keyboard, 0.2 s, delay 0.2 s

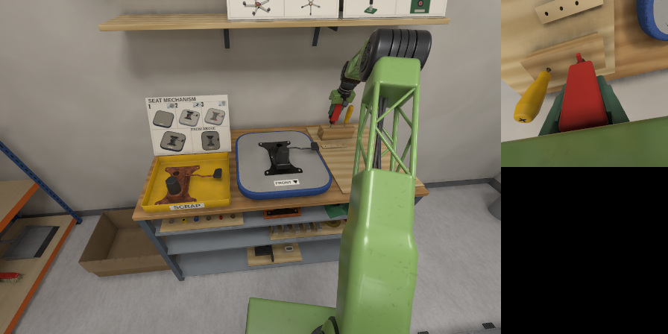R 465 574 1029, -3 98 20, -99 0 -12, 41. Base. Camera 1534, 0 69 72, 100 0 0

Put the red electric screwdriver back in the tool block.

> z23
